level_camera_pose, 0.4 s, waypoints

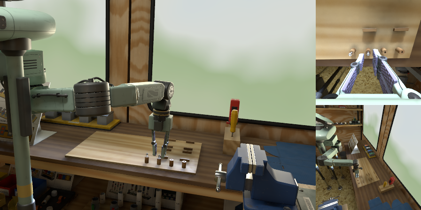R 26 462 1102, 0 100 -1, 97 0 -23, 23. Base. Camera 529, 1 24 97, 100 -4 0
R507616526500600499597500477023 B500500500

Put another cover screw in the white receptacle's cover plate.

R506617526500600500597500477023
